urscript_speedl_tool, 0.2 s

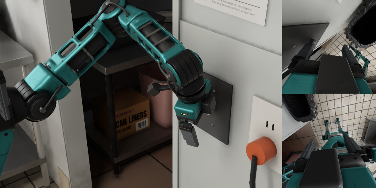R -308 367 614, 0 100 0, -82 0 -57, 94. L 125 530 837, 23 90 37, -46 44 -77, 94. Camera 1661, -2 47 88, 100 4 0

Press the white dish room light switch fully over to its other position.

speedl(in_tool([0.000, 0.000, 0.000, 0.00, 0.00, 0.00]), a=5) # right
rq_move(0) # right
speedl(in_tool([-0.027, 0.029, -0.088, 0.00, 0.00, 0.00]), a=5) # left
rq_move(0) # left
